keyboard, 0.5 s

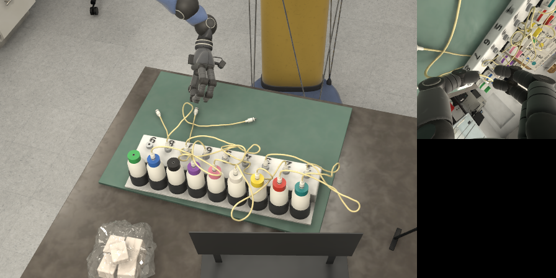R -147 1399 1333, -13 53 -84, 44 -73 -52, 26, tips 0 -25 159, 15 24 161, -15 23 160. Base. Camera 1548, -6 77 64, 100 8 0

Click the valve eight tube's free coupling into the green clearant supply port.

> d44 r3 w14 i16 q30 j33
